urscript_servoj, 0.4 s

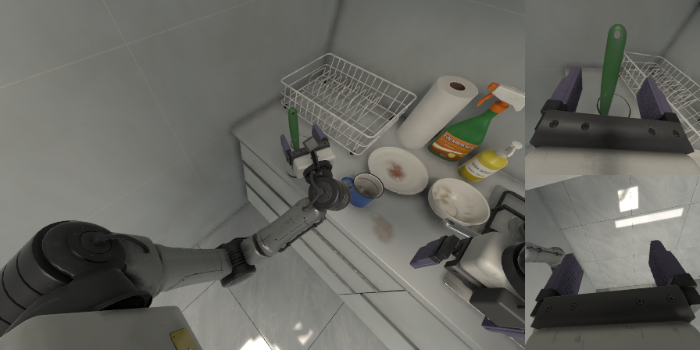R joints 97 37 -79 117 -78 101 -99, 431 -126 268, 0 0 -100, 0 -100 0, 94. L joints 22 -9 -15 111 -88 -82 54, 523 258 205, 42 91 3, 90 -41 15, 78. Torso joints 348. Camera 206 51 603, 35 39 -85, 75 -67 0
servoj([1.6988, 0.6487, -1.3793, 2.0405, -1.3548, 1.7616, -1.7194]) # right
rq_move(0) # right
servoj([0.3800, -0.1546, -0.2645, 1.9368, -1.5331, -1.4318, 0.9431]) # left
rq_move(43) # left
set_torso([0.348])

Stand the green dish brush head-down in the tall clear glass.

servoj([0.4018, -0.1910, -0.4206, 1.9701, -1.6164, -1.5652, 0.8785]) # left
rq_move(39) # left
